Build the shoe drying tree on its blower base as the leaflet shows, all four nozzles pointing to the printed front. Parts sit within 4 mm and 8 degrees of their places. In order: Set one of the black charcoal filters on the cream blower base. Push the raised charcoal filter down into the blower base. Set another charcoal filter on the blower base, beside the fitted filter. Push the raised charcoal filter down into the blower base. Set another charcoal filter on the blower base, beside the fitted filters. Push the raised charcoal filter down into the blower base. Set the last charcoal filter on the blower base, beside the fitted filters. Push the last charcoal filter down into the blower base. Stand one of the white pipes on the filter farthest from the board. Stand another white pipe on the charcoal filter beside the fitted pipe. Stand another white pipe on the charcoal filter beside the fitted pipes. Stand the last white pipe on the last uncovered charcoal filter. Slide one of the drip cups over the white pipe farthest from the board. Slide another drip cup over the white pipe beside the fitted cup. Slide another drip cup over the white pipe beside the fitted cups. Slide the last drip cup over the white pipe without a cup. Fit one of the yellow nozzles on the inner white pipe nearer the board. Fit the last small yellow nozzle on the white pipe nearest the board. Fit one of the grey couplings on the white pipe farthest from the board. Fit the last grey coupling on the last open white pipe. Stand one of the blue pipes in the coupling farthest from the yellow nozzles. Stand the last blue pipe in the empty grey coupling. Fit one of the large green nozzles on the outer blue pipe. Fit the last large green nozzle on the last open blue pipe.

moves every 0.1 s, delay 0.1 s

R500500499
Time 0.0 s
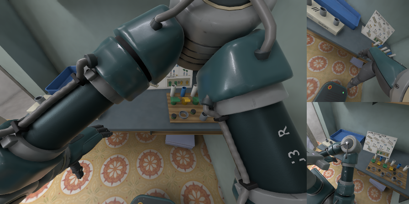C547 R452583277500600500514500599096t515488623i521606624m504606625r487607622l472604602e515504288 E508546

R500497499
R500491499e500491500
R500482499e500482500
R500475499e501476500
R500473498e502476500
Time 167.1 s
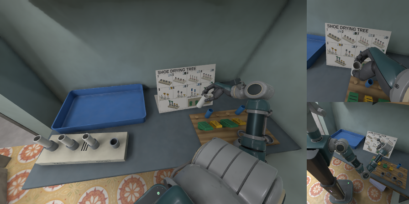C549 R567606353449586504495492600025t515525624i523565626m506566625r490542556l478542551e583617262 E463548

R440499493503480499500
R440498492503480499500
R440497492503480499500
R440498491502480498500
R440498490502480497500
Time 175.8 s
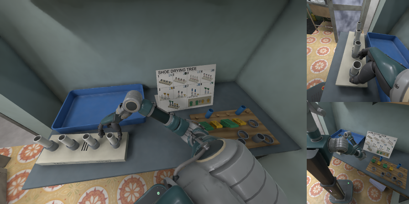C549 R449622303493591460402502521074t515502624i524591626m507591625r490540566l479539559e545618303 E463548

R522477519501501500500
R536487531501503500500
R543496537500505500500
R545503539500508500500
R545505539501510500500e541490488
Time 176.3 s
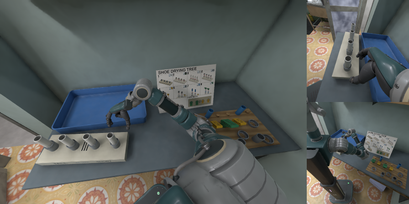C549 R463614316491592461404502526074t515502624i524591626m507591625r490540566l479539559e558611305 E463548

R545505539502513499500e539491485
R545504538502514499500e536490484
R547504537502515499500e534490483
R549505536502516499500e531492481
R551505532502516498500e527494478
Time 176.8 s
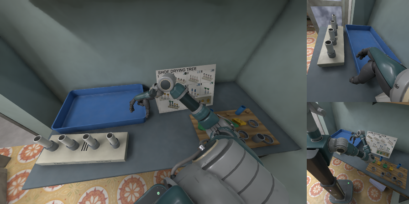C549 R486616336483593467412501548074t515502624i524591626m507591625r490540566l479539559e576607297 E463548

R553505528501516498500e524496476
R555505523501515498500e521499473
R557505520502515498500
R558505516502515498500
R559505512501516498500
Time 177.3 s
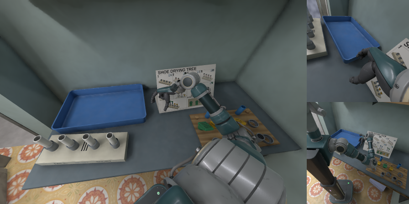C549 R512618350477594475428501570074t515502624i524591626m507591625r490540566l479539559e586606284 E463548

R560506509501516498500
R560505506501516498500
R560506503501515498500
R560506501501515498500
R560506499501516498500
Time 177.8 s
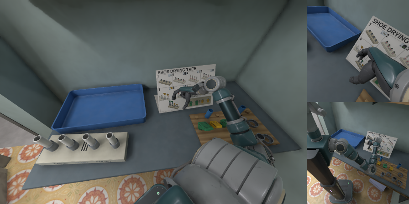C549 R542621355473595484450501586074t515502624i524591626m507591625r490540566l479539559e590608269 E463548

R560505497501516498500
R560505495500515497500
R560505494500515497500
R559505493500516498500
R559505492501516498500
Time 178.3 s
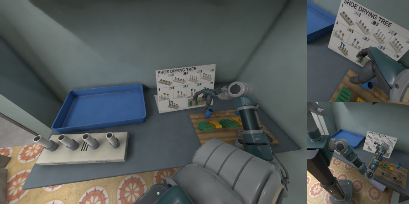C549 R570623355473596491472501596074t515502624i524591626m507591625r490540566l479539559e591609260 E463548

R559505490500515498500
R558504490500515497500
R558504490500515497500
R558505489500516497500
R558505489500516498500
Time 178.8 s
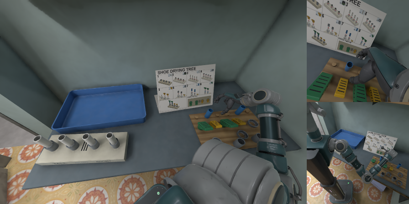C549 R603625351475597500501500600074t515502624i524591626m507591625r490540566l479539559e593608252 E463548

R558505490500516498500
R558504490500515497500
R558504490499514497500
R558505490499513498500
R558506491500512498500
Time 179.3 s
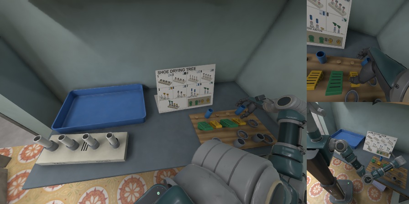C549 R630627346478597505525500597074t515502624i524591626m507591625r490540566l479539559e595605252 E463548

R555510491500509498500
R550517492500506498500
R540524493
R527529496500502499500
R513529498
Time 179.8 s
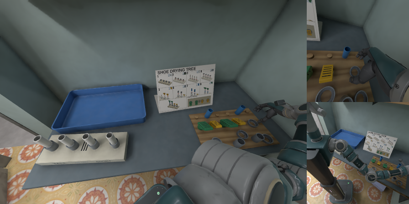C549 R657634342480598508538500592074t515502624i524591626m507591625r490540566l479539559e599598258 E463548

R504526500
R500518500
R498508500
hold
hold
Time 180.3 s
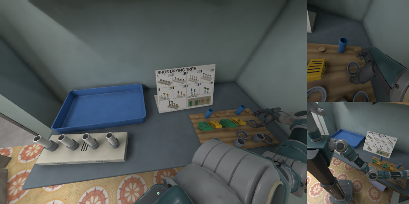C549 R661645342481598508539500592074t515502624i524591626m507591625r490540566l479539559e599599262 E463548

hold
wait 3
R497499501
hold
hold
hold
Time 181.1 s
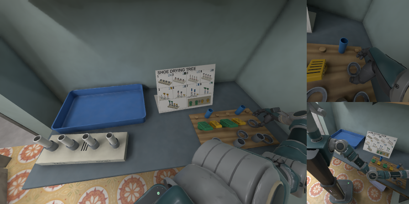C549 R661645342481598508539500592074t515502624i524591626m507591625r490540566l479539559e598599262 E463548

R498509500
R498518500
R498521500
R498516501
R498509500
hold
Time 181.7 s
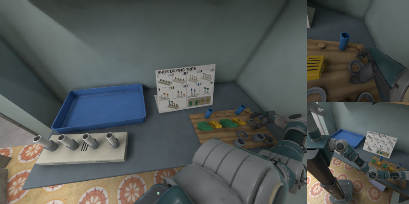C549 R661653342481598509539500592074t515502624i524591626m507591625r490540566l479539559e597600264 E463548

hold
R498500500499500500500
hold
Rm499500501
hold
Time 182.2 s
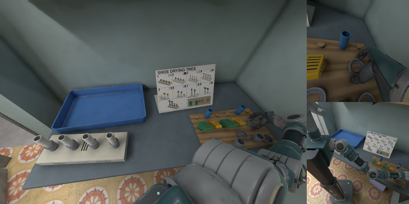C549 R661653343481598508539500592073t515502624i524591626m506591625r490540566l479539559e597600265 E463548

hold
Rt500505500i500496500m500495500
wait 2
Rt500504500i500496500m500495500
Rt500504500m500495500
Rt500504500i500496500m500495500
Rt500504500i500496500m500495500
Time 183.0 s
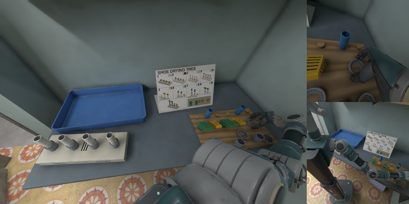C549 R661653343481598508539500592062t515509624i524585626m507586625r490540566l479539559e597600265 E463548

Rt500504500i500496500m499495500
Rt500504500i500495500m499495501
Rt500504500i500495500m499495501
Rt500499500i499500500m500495500
Rm500498500
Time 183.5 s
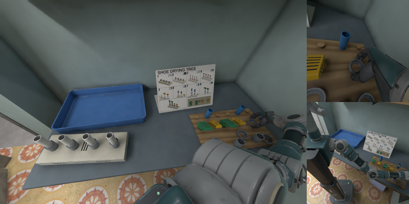C549 R661653343481598508539500592053t515513625i524579626m506582626r490540566l479539559e597600265 E463548

Rt500506499i499497499m500498499
Rt501513499i500493499m500496499r500500497l500500497
Rt501516498i500492499m500493499
Rr500500497
R498497499i499491499m499492499r500500497l501500498
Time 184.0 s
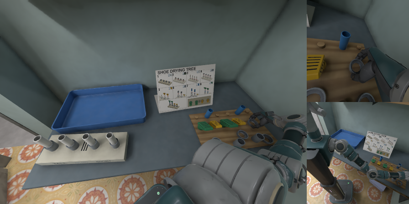C549 R661653343481598508539500592051t515514624i524579625m507581625r490540564l479539557e597600265 E463548

R498490499l501501498
R497482500r500500497l501501498
R496475501t501515498r500500497l500500498
R491469501
R484463503m500493499r499501497l500500498
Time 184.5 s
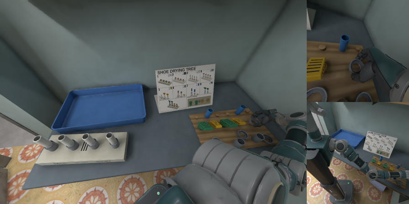C549 R660648342481598508539500592051t515514624i524579625m506581625r491540560l479540554e598599263 E463548

R473460505500499500500
R461461509
R451468511500497501500r500501499l500501499
R446475512499496501500
R443482513499495502500
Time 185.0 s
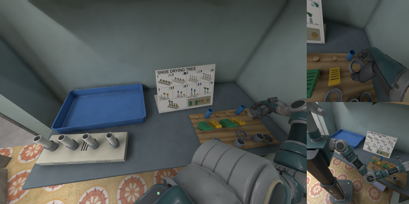C549 R643629346481598507537500593051t515514624i524579625m506581625r490541557l478541552e597602254 E463548

R441488514499494502500r500502499l500501499
R440491514499492502500
R440493513499491502500
R440493512499490503500
R440493512499490503500
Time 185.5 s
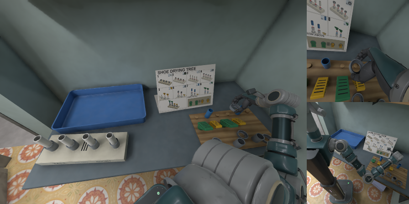C549 R617624351478598503527503596051t515514624i524579625m506581625r490543556l478542551e594606254 E463548

R441493511499490503500
R440493509499490503500
R440493506499490504500
R439493505499490504500
R440493504499491503500
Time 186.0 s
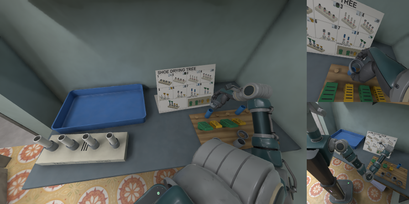C549 R584621356473596497508506599051t515514624i524579625m506581625r490543556l478542551e591609259 E463548

R440493503499491503500e499499515
R440492501499490503500
R439493499499490503500
R439492498500490503500
R439493497500490503500
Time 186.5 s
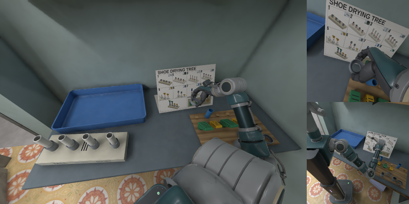C549 R557618356470595491493508599051t515514624i524579625m506581625r490543556l478542551e591609265 E463548

R440493496500490503500
R440493495501490503500
R440492494501490503500
R439492493501490502500
R439492492501490501500
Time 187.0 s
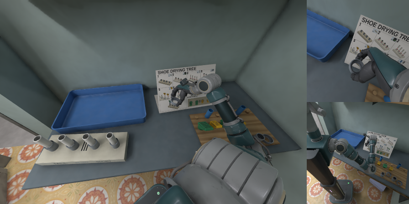C549 R524614354469594485474507596051t515514624i524579625m506581625r490543556l478542551e587607279 E463548

R439492491502490501500
R440492489502490502500
R440492488502489501500
R440492487502489501500
R440492487503489501500
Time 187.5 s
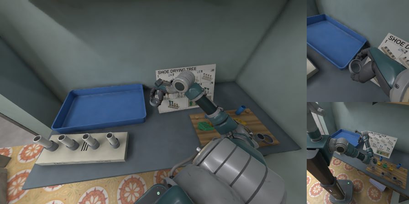C549 R498611349471594482459504591051t515514624i524579625m506581625r490543556l478542551e582605293 E463548

R440492485503489500500
R440491484503489500500
R440491482502489500500
R440492481502489500500
R441492480503489499500
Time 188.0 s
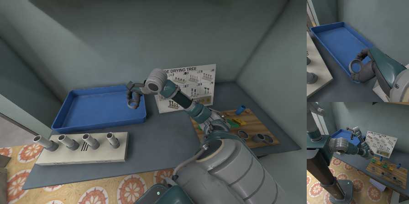C549 R468608342475595481443501582051t515514624i524579625m506581625r490543556l478542551e562605309 E463548

R442492480503489499500
R443492479503489499500
R443493477503489499500
R444492476503489499500
R444492475503489498500
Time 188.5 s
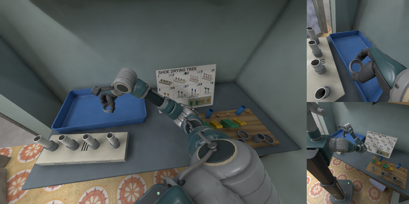C549 R440605333481596481428500569051t515514624i524579625m506581625r490543556l478542551e534606317 E463548

R445492474503489498500
R445493473502489499500
R446493472502490499500
R446493472502491499500
R446493471501493500500e455478496
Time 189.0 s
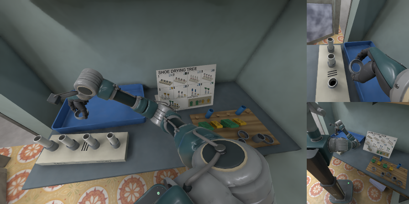C549 R413602321488597481416500555051t515514624i524579625m506581625r490543556l478542551e507601317 E463548

R446493472501494500500e457476495
R447493472501496500500e456477489
R447494471
R448497472500499500500e458477482
R451502473e465470489
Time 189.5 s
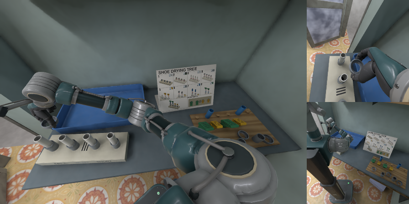C549 R386599307491598482411501546051t515514624i524579625m506581625r490543556l478542551e484590312 E463548

R459510478e475470494
R470519484e485478497
R482524491e493487499
R492524496e500493503
R498517498e502497503
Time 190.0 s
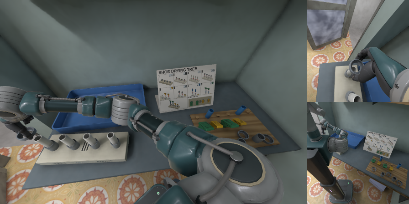C549 R367606298491598482411501546051t515514624i524579625m506581625r490543556l478542551e473577309 E463548

R501509499t500515498m501493499
hold
R501500499
hold
hold
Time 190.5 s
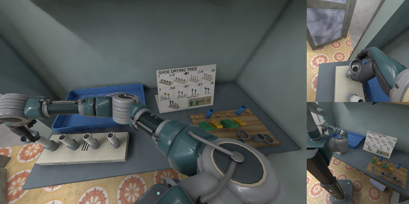C549 R366610298491598481411500546051t514514624i524579625m507581625r490543556l478542551e473578310 E463548

hold
R501500499
R503500499
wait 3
R501504501502500500500e500497502
R501508503503500499500t502515498e500496502
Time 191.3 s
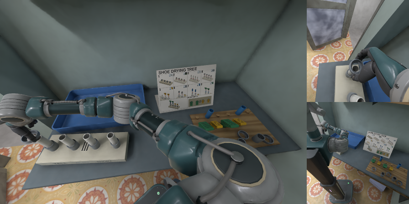C549 R367610298491598481411500546051t514514624i524579625m507581625r490543556l478542551e474578310 E463548

R501511503e500496502
R500510502501500499500e500496501
R501509501501500500500e500496502
R501508500e500497502
R501508499e500497502
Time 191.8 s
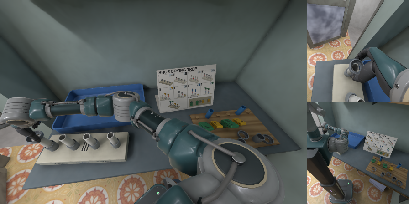C549 R367615300492598484411500546051t515514624i524579625m507581625r490543556l478542551e474576311 E463548

R500508499e500497501
R501512499e500495502
R501517498e500497501
R501521499e499496501
R501522499e499498500
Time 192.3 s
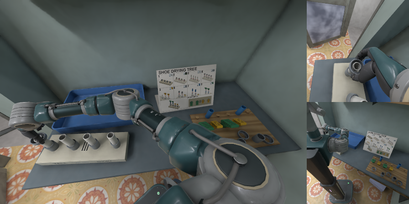C549 R367621300492598484411500546051t515514624i524579625m507581625r490543556l478542551e475574312 E463548

R501522499e499502498
R501520499
R501517499
R501514498
R501511499
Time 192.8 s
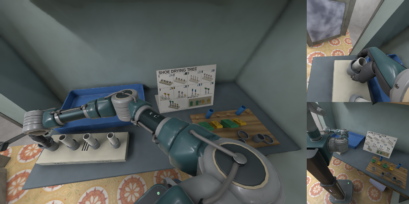C549 R367632300492598484411500546051t515514624i524579625m507581625r490543556l478542551e475576311 E463548

R501508499
hold
hold
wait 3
Rt501507500i499496500m499496500
Rt500499500i500499500m500499500
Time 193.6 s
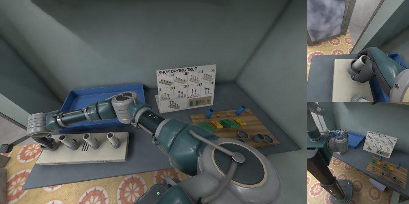C549 R367634300492598484411500546051t515514624i524579625m507581625r490543556l478542551e475578311 E463548

Ri500501500m500501500
Rt500499500i500501500m501502500
Rt500498500i500502500m500502500
R501500499t500497500i500503500m500503500
Rt500492500i500509500m500507500r500499504l500498503
Rt500491500i500509500m499508500l500499503
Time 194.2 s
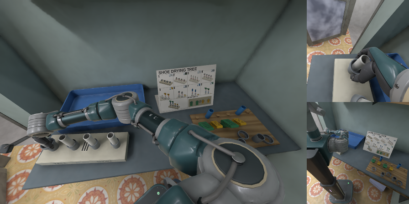C549 R368635300492598484411500546059t515510624i524583626m507585626r490543556l478542551e475578311 E463548

Rm499505500r500498507l501498506
Rl500500503
Rt500499500r499501503l500500503
Rr500500502l500500502
R500493499r500500502
R501481499
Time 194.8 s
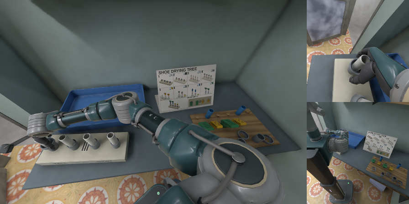C549 R368635300492598484411500546074t515502624i524591626m506591626r490542564l478540557e475578311 E463548

R501467499r500499501l501500501
R501456499r500499501e500477508
R507453501l500499501e504474512
R519455506l500499501
R534468513
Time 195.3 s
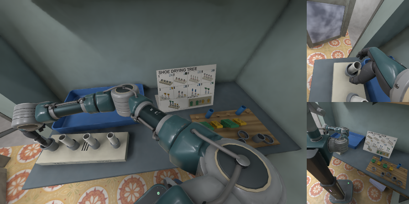C549 R368618300491598485411499546074t515502624i524591626m506591626r490540566l479540559e475569315 E463548

R545484518500501500500
R549498520
R547504518500501499500e543501523
R541505516500501499500
R534504513
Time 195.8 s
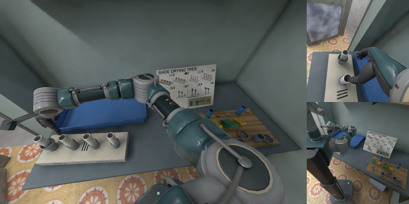C549 R388610308491598485412499547074t515502624i524591626m506591626r490540566l479539560e494567327 E463548

R524504508
R512502503
hold
hold
hold
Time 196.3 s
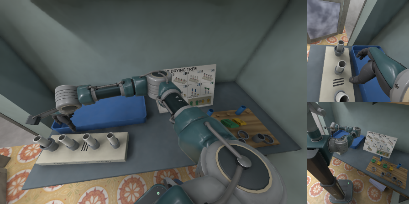C549 R399612312491598485412499548074t515502624i524591626m506591626r490540566l479539560e504567331 E463548

hold
hold
Re499508498
R499499499e499524494
Re497537489
Re497541486
